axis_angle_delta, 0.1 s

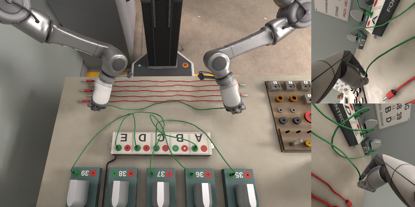R 559 -284 74, 0 -60 -80, 100 -3 2, 0, tips 16 38 135, 17 61 136, 7 48 72, -11 45 64. L 570 314 74, 0 61 -80, -100 -3 -2, 1, tips 16 -38 134, 17 -62 135, 7 -47 72, -11 -45 64. Base. Camera 888 8 844, -40 -4 -92, -1 100 -4

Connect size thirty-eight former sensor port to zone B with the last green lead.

right position: 1.5 0.8 1.3; rotation: 0.99 -0.10 -0.11 8.8; gripper: 0.0; thumb: 0.1 0.8 -0.2; index: 0.1 -0.8 -0.2; middle: 0.0 0.0 0.0; ring: 0.0 0.0 0.0
left position: 1.4 -1.3 1.4; rotation: -1.00 -0.06 0.06 8.8; gripper: 0.0; thumb: -0.1 -0.3 -0.1; index: 0.1 0.4 -0.1; middle: 0.0 0.0 0.0; ring: 0.0 0.0 0.0
base: 0.0 0.0 0.0
